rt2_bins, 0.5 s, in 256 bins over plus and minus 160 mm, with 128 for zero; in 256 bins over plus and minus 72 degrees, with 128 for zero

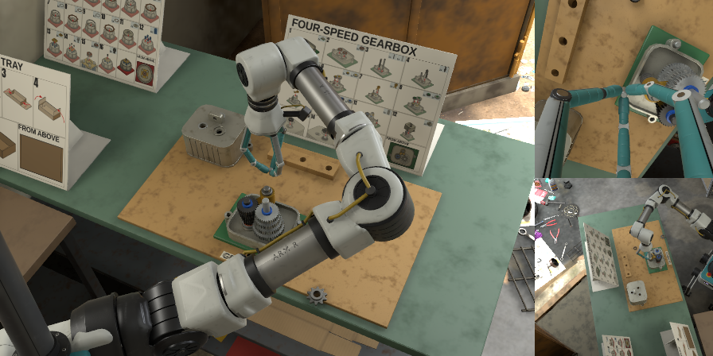R 468 -471 133, 0 -1 -100, -66 75 -1, 6, tips 0 -9 199, 8 5 199, -8 5 199. Base. Camera -397 -289 1157, 63 -13 -77, -27 -96 -7

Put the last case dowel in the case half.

0 110 201 107 128 128 83 255 128 129 128 126 127 127 129 128 127 128 128 128
